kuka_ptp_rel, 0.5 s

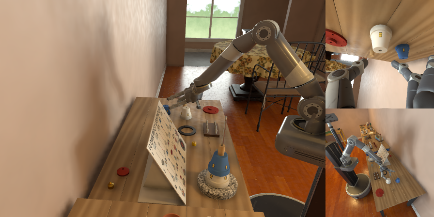R joints -1 36 3 107 -99 35 22, 742 -96 119, 55 -45 -70, 63 78 -1, 64, tips 0 -45 176, 30 125 157, 0 43 178, -30 122 159. Torso joints 644. Base. Camera 72 1185 759, 50 -75 -43, -83 -56 1

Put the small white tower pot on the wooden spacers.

PTP_REL {A1 -0.23, A2 2.12, A3 -0.67, A4 -0.52, A5 -3.19, A6 -0.33, A7 3.90}
GRIP(65.3)
